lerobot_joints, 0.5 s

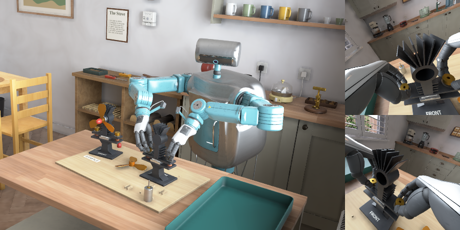R joints 101 9 -87 81 77 -51 53, 560 128 129, -21 36 -91, 86 50 -1, 17, tips 15 31 124, 21 63 125, 4 62 124. L joints 118 60 -105 132 53 -81 121, 523 236 129, 21 -27 -94, -79 -61 0, 16, tips 16 -32 124, 21 -63 125, 4 -63 124. Torso joints 200. Base. Camera 1312 1338 707, -55 -78 -29, -83 56 7
{"right_j1.pos": 101.5, "right_j2.pos": 9.1, "right_j3.pos": -87.0, "right_j4.pos": 80.8, "right_j5.pos": 77.2, "right_j6.pos": -50.6, "right_j7.pos": 53.4, "right_grip.pos": 17, "right_thumb_x.pos": 14.8, "right_thumb_y.pos": 31.4, "right_thumb_z.pos": 123.8, "right_index_x.pos": 21.2, "right_index_y.pos": 63.4, "right_index_z.pos": 125.4, "right_middle_x.pos": 3.9, "right_middle_y.pos": 62.4, "right_middle_z.pos": 124.5, "left_j1.pos": 118.3, "left_j2.pos": 59.9, "left_j3.pos": -105.0, "left_j4.pos": 131.7, "left_j5.pos": 52.8, "left_j6.pos": -81.2, "left_j7.pos": 120.6, "left_grip.pos": 17, "left_thumb_x.pos": 16.3, "left_thumb_y.pos": -31.6, "left_thumb_z.pos": 123.7, "left_index_x.pos": 21.1, "left_index_y.pos": -63.1, "left_index_z.pos": 124.8, "left_middle_x.pos": 3.5, "left_middle_y.pos": -63.1, "left_middle_z.pos": 124.4, "t1.pos": 199.8, "forward.pos": 0.0, "left.pos": 0.0, "turn_left.pos": 0.0}

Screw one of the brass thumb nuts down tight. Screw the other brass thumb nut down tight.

{"right_j1.pos": 102.0, "right_j2.pos": -1.2, "right_j3.pos": -87.9, "right_j4.pos": 88.9, "right_j5.pos": 45.9, "right_j6.pos": -84.6, "right_j7.pos": 118.7, "right_grip.pos": 2, "right_thumb_x.pos": 16.6, "right_thumb_y.pos": 45.7, "right_thumb_z.pos": 119.3, "right_index_x.pos": 20.6, "right_index_y.pos": 51.7, "right_index_z.pos": 121.3, "right_middle_x.pos": 4.0, "right_middle_y.pos": 57.9, "right_middle_z.pos": 122.8, "left_j1.pos": 117.5, "left_j2.pos": 71.4, "left_j3.pos": -104.0, "left_j4.pos": 120.3, "left_j5.pos": 78.6, "left_j6.pos": -48.4, "left_j7.pos": 54.5, "left_grip.pos": 2, "left_thumb_x.pos": 16.3, "left_thumb_y.pos": -45.8, "left_thumb_z.pos": 119.1, "left_index_x.pos": 20.3, "left_index_y.pos": -53.1, "left_index_z.pos": 121.9, "left_middle_x.pos": 4.3, "left_middle_y.pos": -58.2, "left_middle_z.pos": 123.0, "t1.pos": 198.5, "forward.pos": 0.1, "left.pos": 0.0, "turn_left.pos": 0.0}
